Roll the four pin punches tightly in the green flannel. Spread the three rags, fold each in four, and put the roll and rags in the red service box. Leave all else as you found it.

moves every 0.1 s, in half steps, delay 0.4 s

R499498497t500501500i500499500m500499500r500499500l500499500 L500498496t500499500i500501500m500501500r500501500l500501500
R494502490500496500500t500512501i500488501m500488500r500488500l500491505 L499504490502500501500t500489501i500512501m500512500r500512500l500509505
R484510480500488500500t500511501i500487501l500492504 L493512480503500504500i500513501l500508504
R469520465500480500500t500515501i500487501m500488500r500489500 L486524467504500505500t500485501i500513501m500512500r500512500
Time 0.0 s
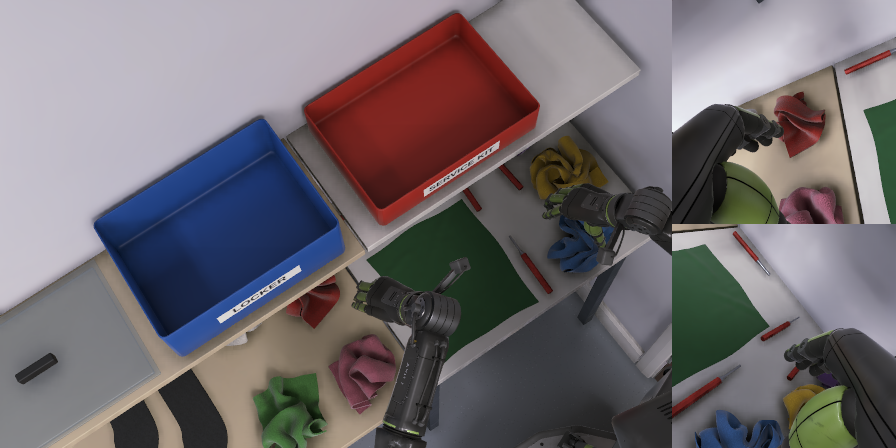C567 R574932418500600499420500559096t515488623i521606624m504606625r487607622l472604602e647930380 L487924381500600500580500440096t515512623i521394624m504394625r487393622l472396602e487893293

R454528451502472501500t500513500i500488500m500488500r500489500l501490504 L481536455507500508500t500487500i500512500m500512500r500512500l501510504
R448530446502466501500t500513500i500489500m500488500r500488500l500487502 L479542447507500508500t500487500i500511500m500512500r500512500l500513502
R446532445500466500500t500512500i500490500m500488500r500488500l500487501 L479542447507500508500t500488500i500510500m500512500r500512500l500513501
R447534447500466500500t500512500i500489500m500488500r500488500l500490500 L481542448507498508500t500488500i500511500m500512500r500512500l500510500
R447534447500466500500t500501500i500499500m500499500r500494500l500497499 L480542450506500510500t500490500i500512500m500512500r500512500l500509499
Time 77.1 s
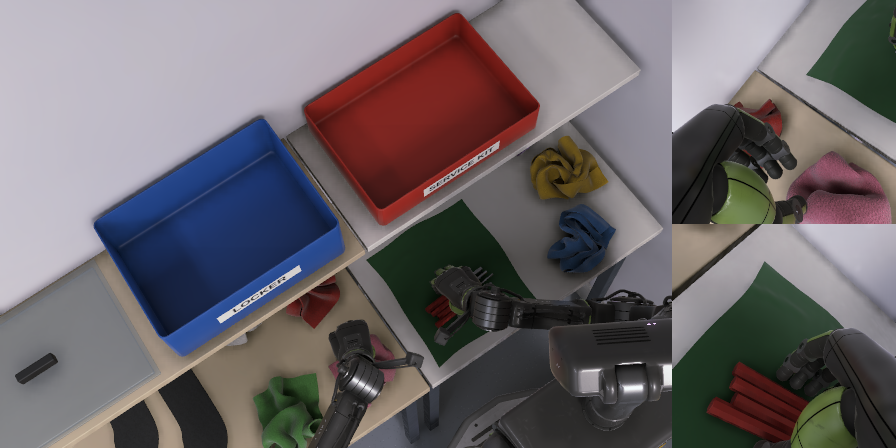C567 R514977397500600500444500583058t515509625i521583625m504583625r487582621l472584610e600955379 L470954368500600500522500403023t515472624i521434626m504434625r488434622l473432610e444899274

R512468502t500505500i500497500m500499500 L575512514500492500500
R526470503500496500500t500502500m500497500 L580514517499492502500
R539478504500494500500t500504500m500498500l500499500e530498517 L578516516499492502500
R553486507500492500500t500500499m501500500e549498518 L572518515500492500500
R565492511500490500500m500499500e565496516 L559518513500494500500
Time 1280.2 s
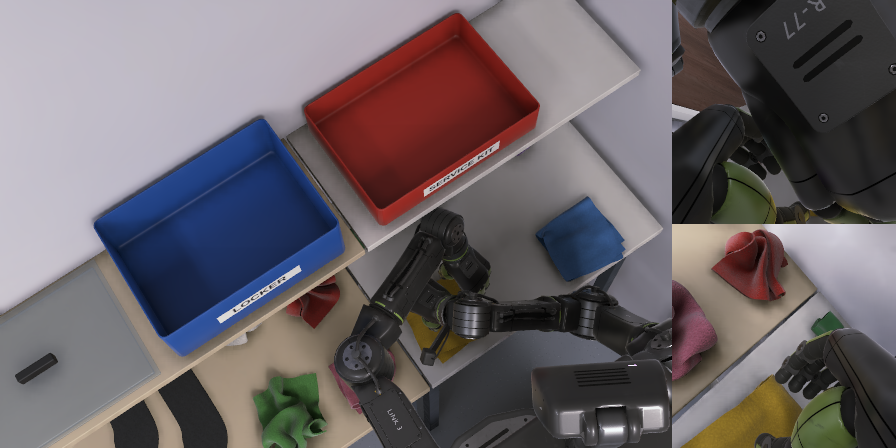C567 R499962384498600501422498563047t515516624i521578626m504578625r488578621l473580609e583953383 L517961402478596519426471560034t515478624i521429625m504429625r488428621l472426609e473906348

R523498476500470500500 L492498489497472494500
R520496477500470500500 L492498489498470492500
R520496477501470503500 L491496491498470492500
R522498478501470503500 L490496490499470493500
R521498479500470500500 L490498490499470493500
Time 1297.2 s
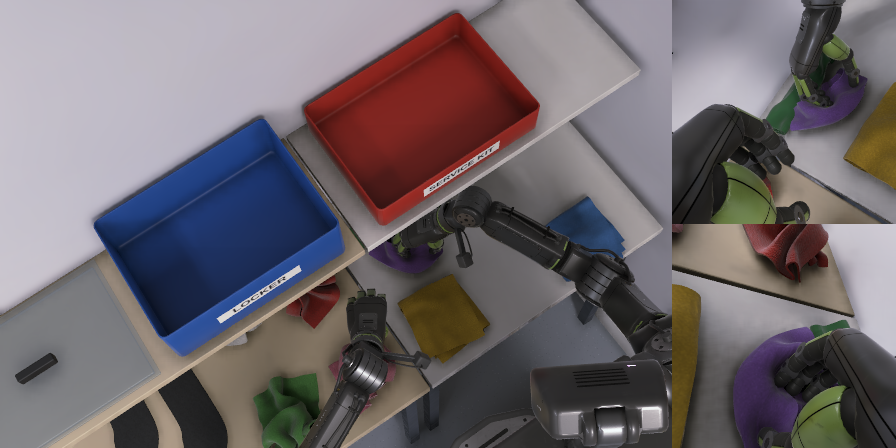C567 R499976426501600500400501499038t515521624i521574625m505574625r488574621l472575609e588944395 L478952383500598522497522402034t515478624i521429625m504429625r488428621l472426609e438917283

R503462499e500462500 L503462499e502464501
R503472499e499464497 L503474499e503466499
Re499478497 L503488499
hold
hold
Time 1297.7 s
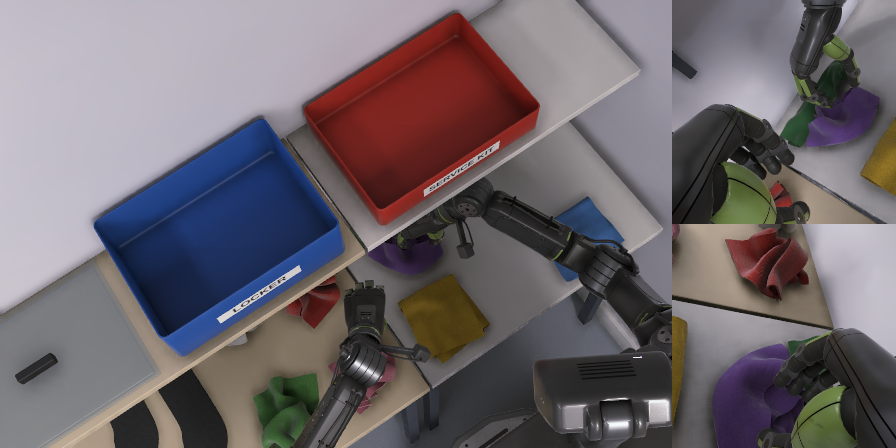C567 R499963426500600500400500499038t515520624i521573625m504574625r488574621l472575609e588932396 L478939383500598522497522402034t515478624i521429625m504429625r488428621l472426609e438905283

hold
hold
R505498491500508500500t500507500i500493500m500493500r500493500l500493500
R509500484500516500500t500512500i500488500m500488500r500488500l500488500
R512502475500524500500t500512500m500488500r500488500
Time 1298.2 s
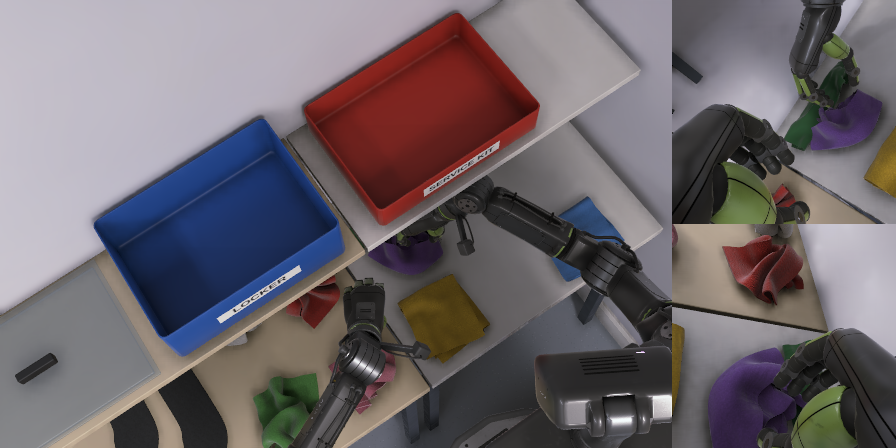C567 R499960426500600500400500499038t515520624i521573625m504574625r488574621l472575609e588927395 L478937383500598521497521402034t515478624i521429625m504429625r488428621l472426609e438901283

R515502469500530500500t500508498i500496499m500498499r500494500
R517504466500532500500t500502500i500498500m500497500r500498500
R517502466502532501500t501507498i500495499m500497499
R517502466502532501500t502518494i499488497m500492498
R516504468500532500500t500502500i500498500m500499500
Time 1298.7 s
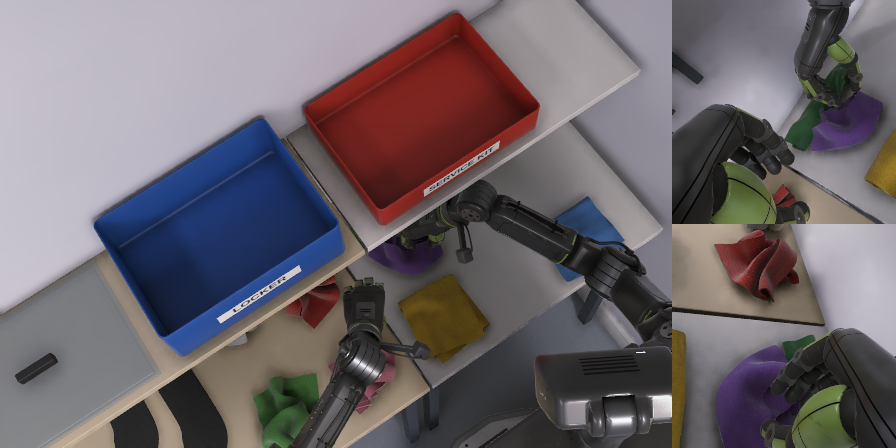C567 R500960424501600500400501508022t515528624i521565626m504565626r488566622l472567609e591930393 L478936383500598522497522402034t515478624i521429625m504429625r488428621l472426609e438901283

R516508468499534502500t499494502i500504501
R516510468499534502500
R519512467500532500500
R519512470501532498500e508516470
R519514470500532500500e511510481
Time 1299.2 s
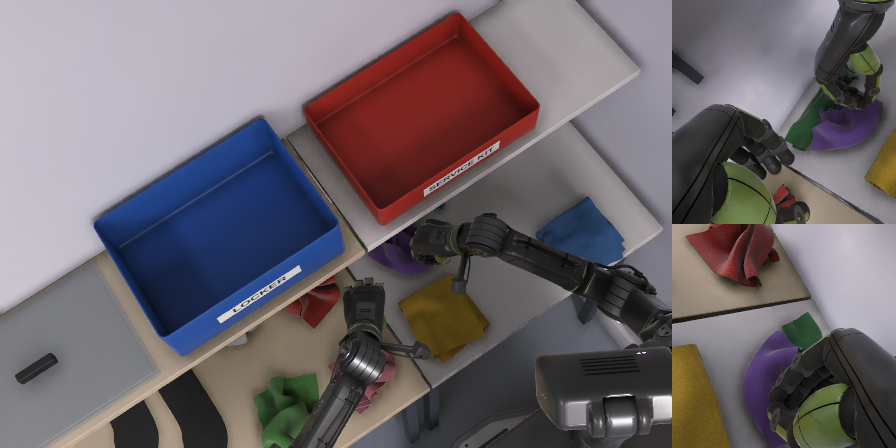C567 R505962414500600500408500540000t516543621i520555624m504558624r488562622l472564609e596937384 L478936383500598522497522402034t515478624i521429625m504429625r488428621l472426609e438901283

R520514472500532500500e510510478
R518516476500528500500e507508483
R513518480500522500500e508502493
R511522485500516500500e507502495
R508522491500512500500
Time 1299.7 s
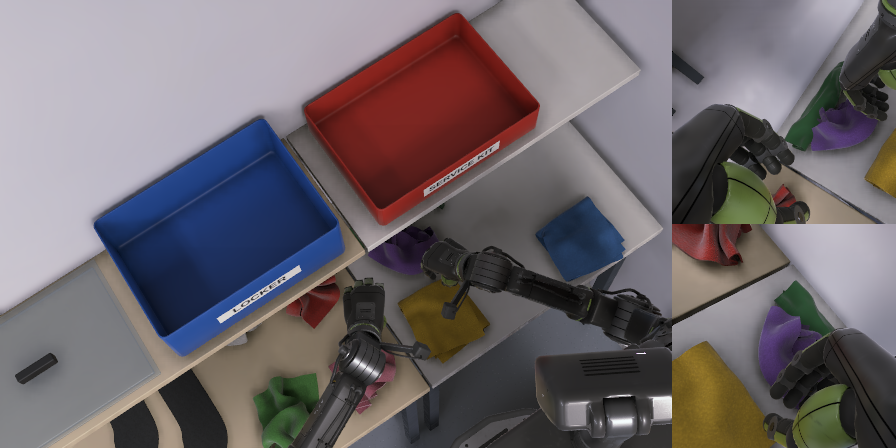C567 R509965405499600500426499567012t515533624i521561625m504560625r488562622l472564609e599943374 L478936383500598522497522402034t515478624i521429625m504429625r488428621l472426609e438901283

R506524494
R504522497500504500500
R503518499
R501512498500502500500
R503506499
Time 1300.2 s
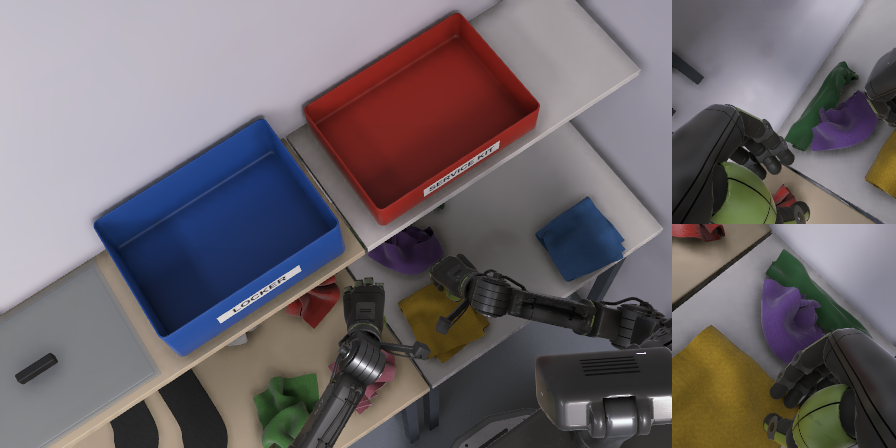C567 R513971401499600500440499580012t515533624i521561625m504560625r488562622l472564609e601945371 L478936383500598522497522402034t515478624i521429625m504429625r488428621l472426609e438901283

hold
R503498499
hold
hold
hold
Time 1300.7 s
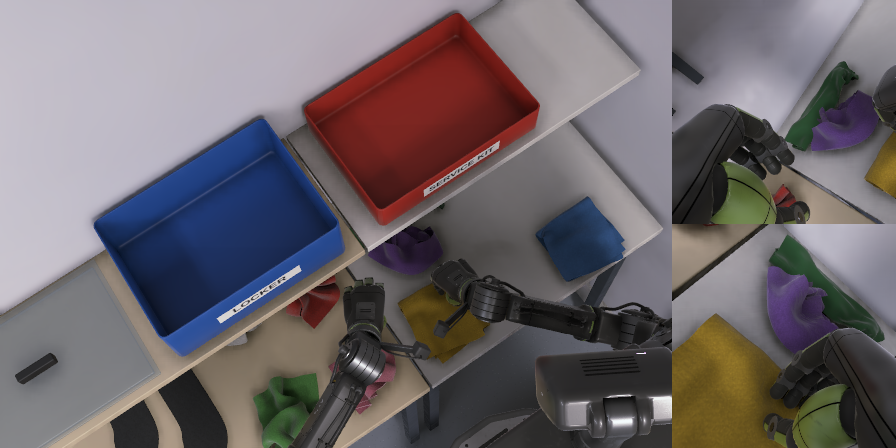C567 R513976400500600500442500582012t515533624i521561625m504560625r488562622l472564609e601945369 L478936383500598522497522402034t515478624i521429625m504429625r488428621l472426609e438901283

hold
R504498500
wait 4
R500500500
hold
R503500499
R503502499
R503502499
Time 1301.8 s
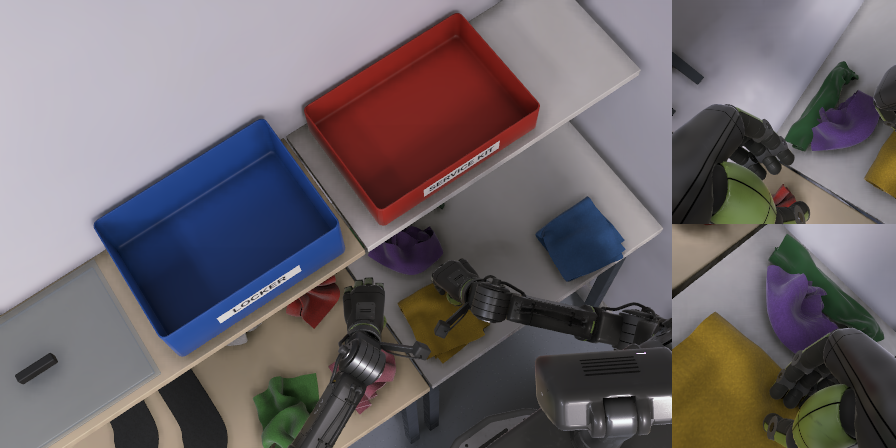C567 R513976400499600500442500582012t515533624i521561625m504560625r488562622l472564609e602945369 L478936383500598522497522402034t515478624i521429625m504429625r488428621l472426609e438901283

R503502499
R503502499
hold
hold
hold
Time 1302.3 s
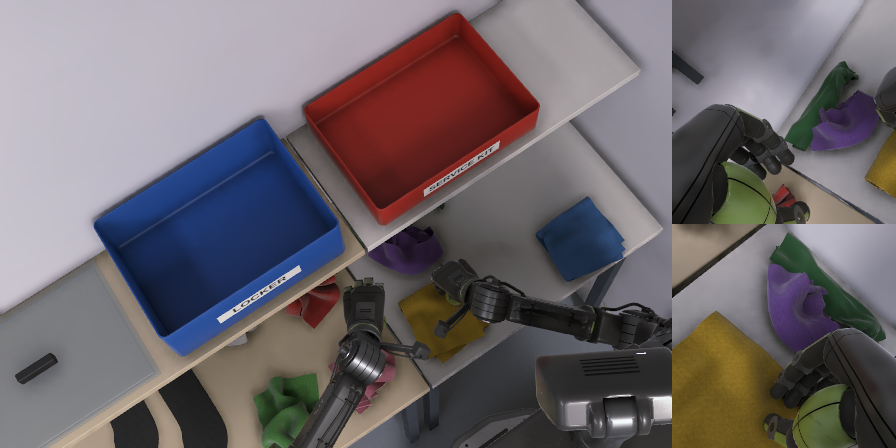C567 R513977400499600500442500582012t515533624i521561625m504560625r488562622l472564609e602945368 L478936383500598522497522402034t515478624i521429625m504429625r488428621l472426609e438901283

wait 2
R505500503
R514500508
R524502514
R534500521
R538500526
R540500527
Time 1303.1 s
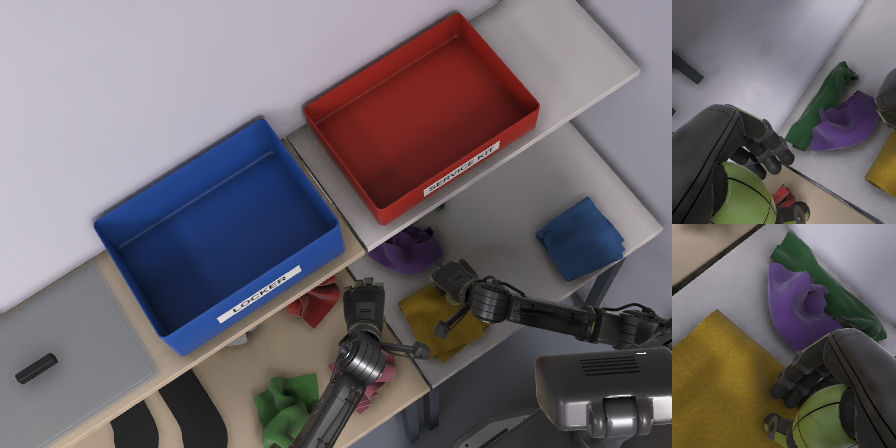C567 R513977401500600500442500582012t515533624i521561625m504560625r488562622l472564609e602945368 L478936383500598522497522402034t515478624i521429625m504429625r488428621l472426609e438901283

R538500526
R538502526
R540502527
R541500525498500499500
R541500525i501500500m500501500
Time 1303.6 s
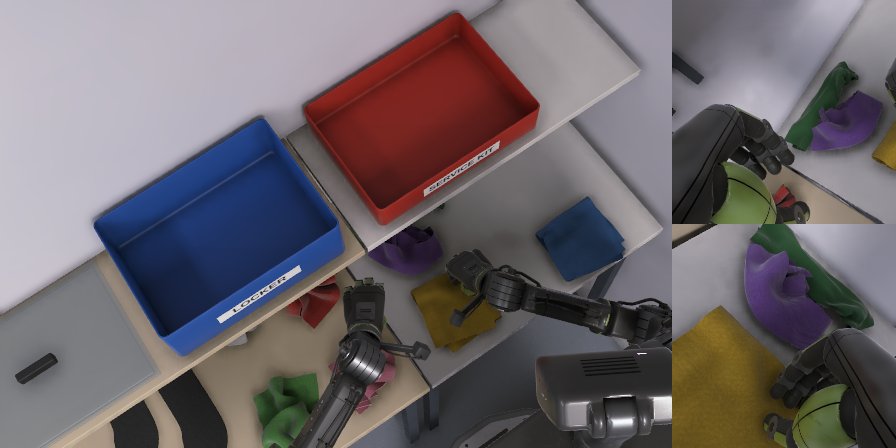C567 R522978407499600500442500582012t515533624i521561625m504560625r488562622l472564609e610944370 L478936383500598522497522402034t515478624i521429625m504429625r488428621l472426609e438901283

R540502527
R538502526
R537500528
R534500530t499499501m501501501
R527502534
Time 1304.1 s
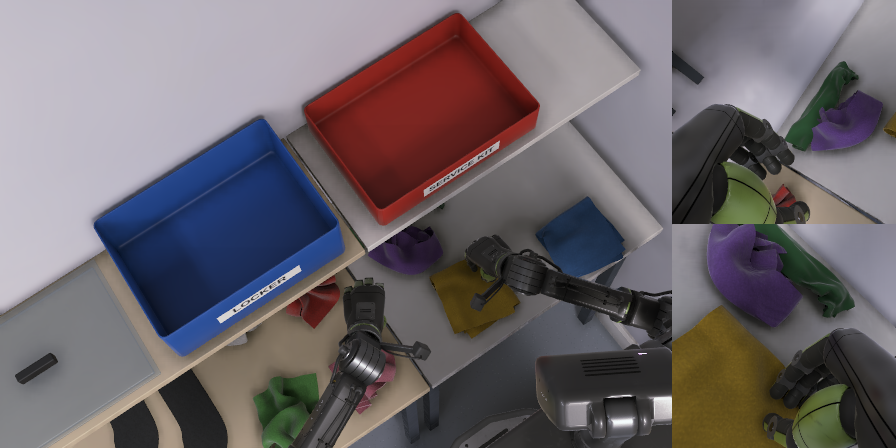C567 R532978414500600499442500581012t515533624i521560625m504560625r488562622l472564609e619942373 L478936383500598522497522402034t515478624i521429625m504429625r488428621l472426609e438901283

R521502537i499501501
R516502541m500501501 L501498498
R511502538t499500500
R507502529m499501501
R505500519
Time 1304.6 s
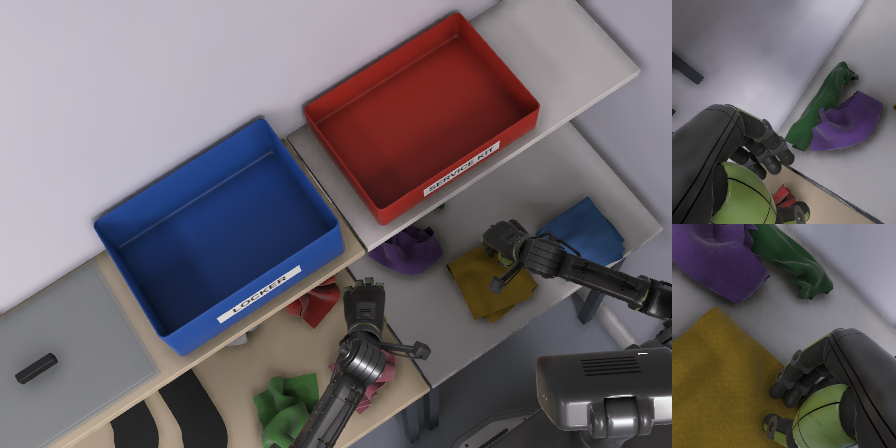C567 R541978422500600499442500582012t515533625i522560625m505560625r488562622l472564609e626938376 L478936383500598522497522402034t515478624i521429625m504429625r488428621l472426609e438901283

hold
hold
Rt499500499i500501500m500502500
hold
R498502503
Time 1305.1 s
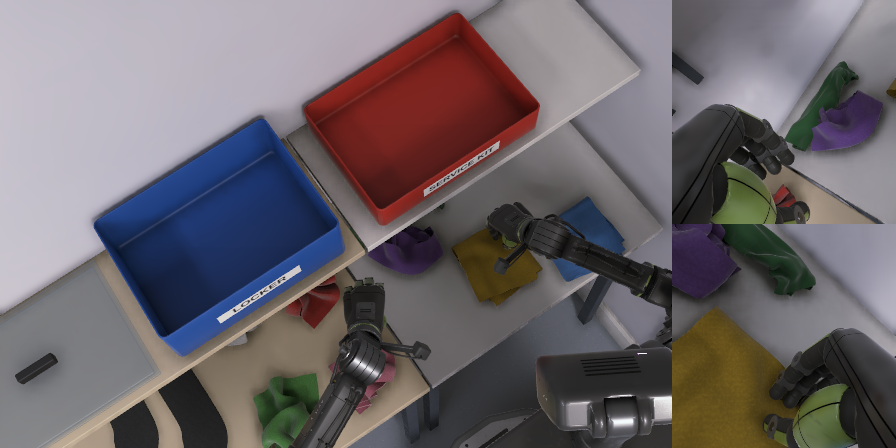C567 R543978431500600499442500582012t515533625i521560626m504560626r488562622l472564609e627936380 L478936383500598522497522402034t515478624i521429625m504429625r488428621l472426609e438901283

R492502514t500499500
R488500525
R484500537t501500500i501502500
R480500544
R480500544
R483500543503498499500
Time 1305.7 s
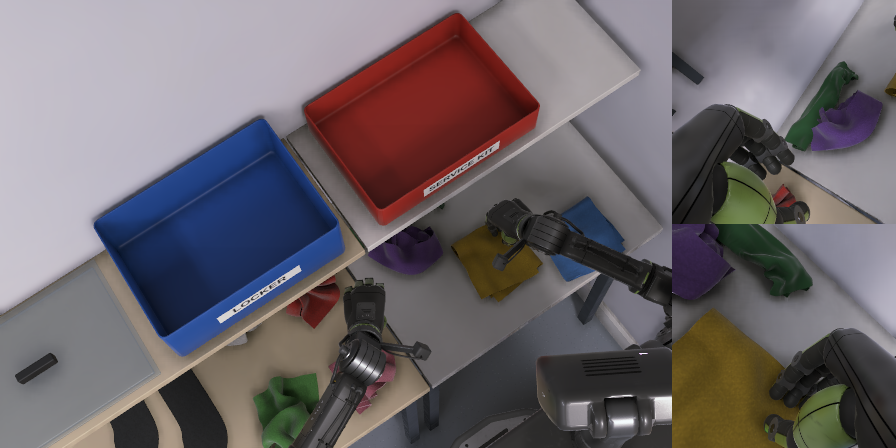C567 R542978434500600499442500582013t514533624i521560625m504561625r488562622l472564609e626936381 L478936383500598522497522402034t515478624i521429625m504429625r488428621l472426609e438901283

R487500543t501502500i499500500m500499500r500494500l500494500
R497500542t501507498i499497499
R507500541t501511497i499494498m500497499
R519500540
R527498538t500505499i500498500
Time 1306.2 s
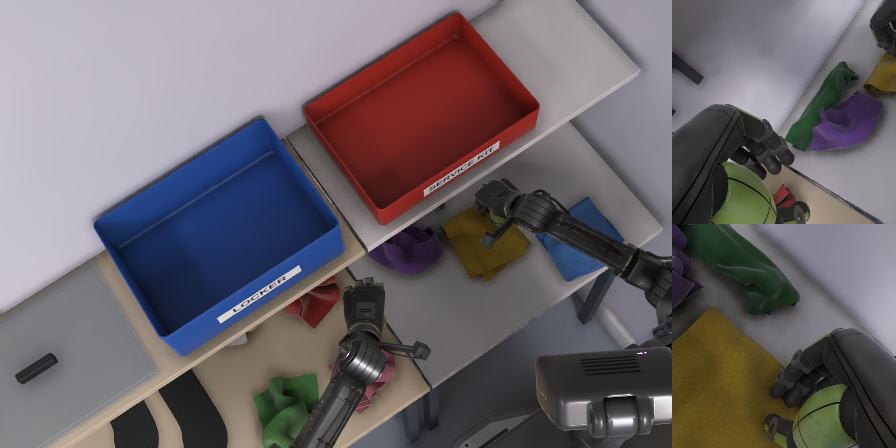C567 R537978446500600500441500581013t515533624i522561625m504561625r488562622l472563609e618934387 L478936383500598522497522402034t515478624i521429625m504429625r488428621l472426609e438901283

R533498535t500500501r500499500l500499500
R536498534t500497501i500501501m500501501
R537500532t500497501r500498500l500498500
R537500532t500497501m500500501
R540500531t499497501i500501501
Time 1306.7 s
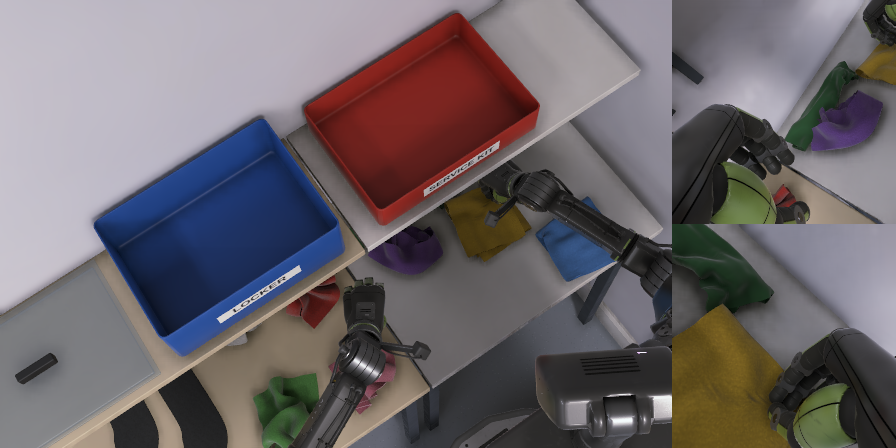C567 R541979457501600500441500581000t516543622i521556624m504557624r488556622l472558609e616931391 L478936383500598522497522402034t515478624i521429625m504429625r488428621l472426609e438901283

R542500531t499497501
R542500528r500499500l500499500
R542502528
R542502528t500498501
R543500529
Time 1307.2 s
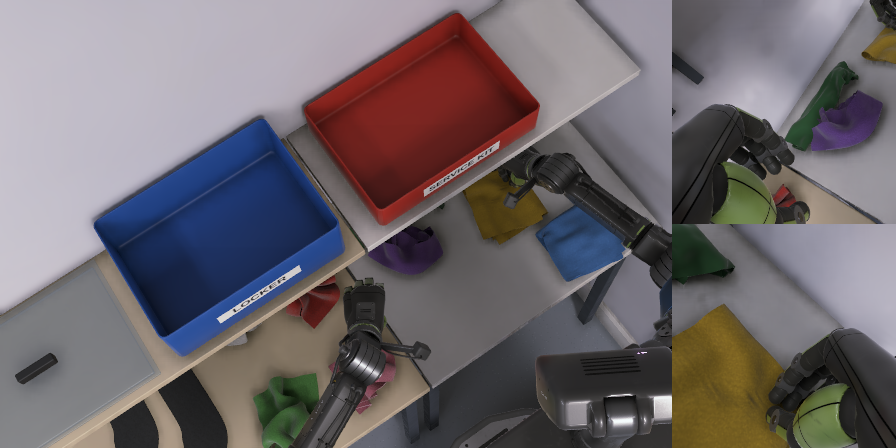C567 R551979466500600501441500581002t516539623i520556625m504557624r488554622l472556609e620928394 L478936383500598522497522402034t515478624i521429625m504429625r488428621l472426609e438901283

R539500524
R529500518r500499500l500499500
R517500510
hold
R501500498
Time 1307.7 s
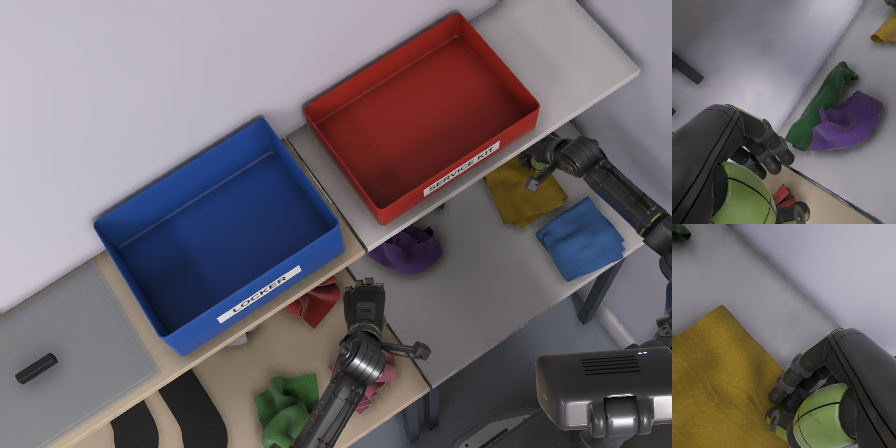C567 R562979475500600501442500581003t515539624i520556625m504557625r488553622l472555609e624924396 L478936383500598522497522402034t515478624i521429625m504429625r488428621l472426609e438901283

hold
hold
R498486495t500497501i501503501m500502501r500502500l500502500
R495472488501500503500t499491501i501508501m500507501r499510501l499508501
R487460479504502505500t500486501i500514501m500513501r500514500l500513501
R481454469506506506500t500486500i500514500m500514500r500517500l500515500
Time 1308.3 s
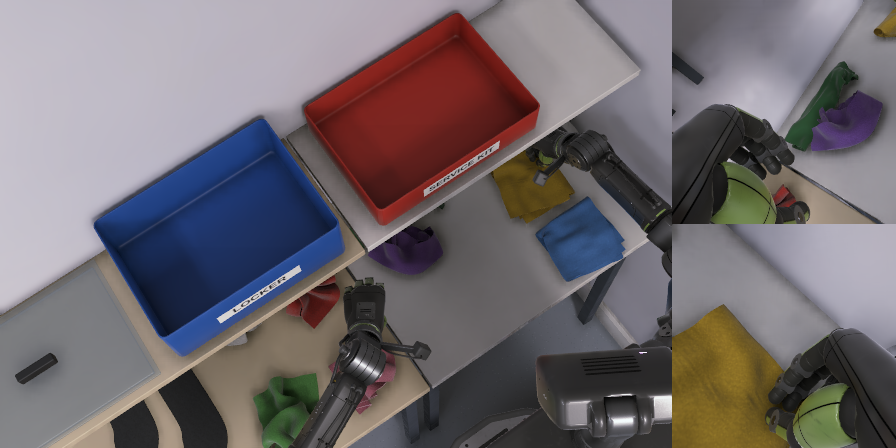C567 R565979477500600501442500581002t516539624i520556625m504557625r488552622l472554609e625923397 L478936383500598522497522402034t515478624i521429625m504429625r488428621l472426609e438901283

R473456462507506504500t500490500
R468464455505506503500r500508500l501508499
R464472450504508505500m500501500l500505499
R463476447506510506500l500504500
R462480445505510503500
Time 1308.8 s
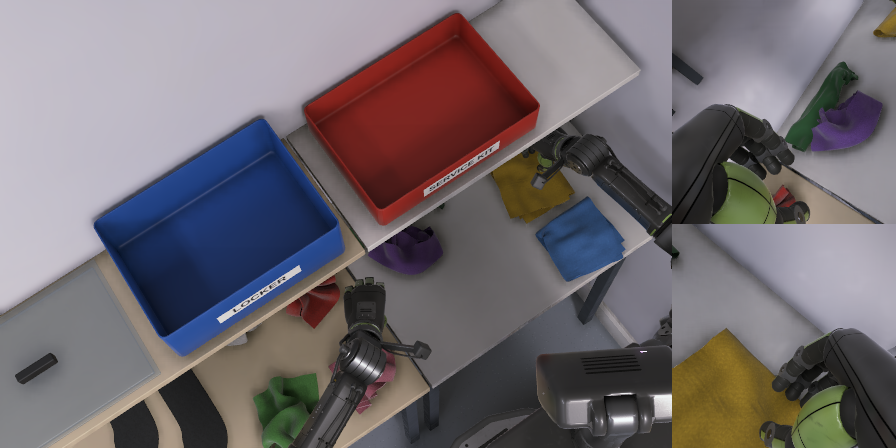C567 R563971473498600503443496582027t515526625i521568626m504568626r488565622l472566610e629923395 L479936383500598522497522402034t515478624i521429625m504429625r488428621l472426609e438901283

R463482443505508503500
R464486441505508503500
R466488442503508502500
R464488441503508502500
R466490442505508503500
